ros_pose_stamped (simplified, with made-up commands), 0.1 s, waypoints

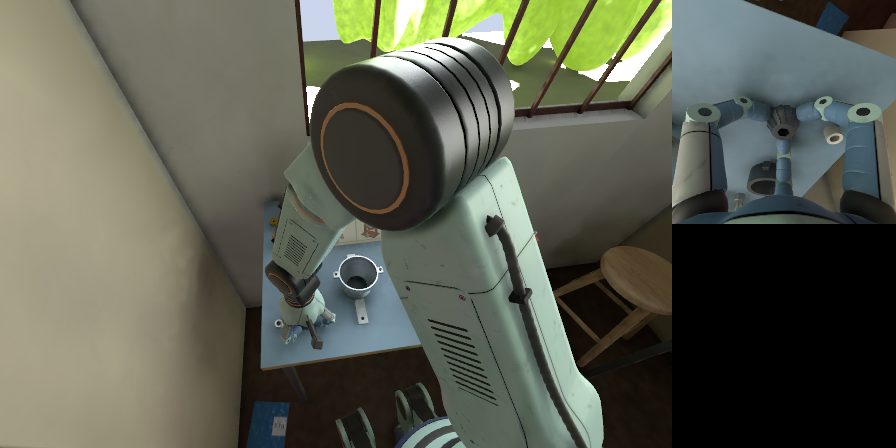R 317 159 -2, 0 0 -100, 45 90 1, 32, tips 0 -25 131, 20 12 131, -21 12 131. Base. Camera 49 183 676, 60 -23 -77, -35 -94 0
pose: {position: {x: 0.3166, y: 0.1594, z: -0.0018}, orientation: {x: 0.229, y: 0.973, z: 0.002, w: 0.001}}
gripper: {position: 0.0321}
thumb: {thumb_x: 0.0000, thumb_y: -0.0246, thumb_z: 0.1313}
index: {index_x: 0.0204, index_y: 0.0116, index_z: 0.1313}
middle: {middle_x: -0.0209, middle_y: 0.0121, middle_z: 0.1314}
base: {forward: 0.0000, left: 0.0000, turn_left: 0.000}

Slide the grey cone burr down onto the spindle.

pose: {position: {x: 0.3166, y: 0.1595, z: 0.0028}, orientation: {x: 0.233, y: 0.973, z: 0.006, w: -0.001}}
gripper: {position: 0.0182}
thumb: {thumb_x: 0.0000, thumb_y: -0.0206, thumb_z: 0.1297}
index: {index_x: 0.0136, index_y: 0.0085, index_z: 0.1277}
middle: {middle_x: -0.0139, middle_y: 0.0081, middle_z: 0.1284}
base: {forward: -0.0001, left: -0.0001, turn_left: 0.000}
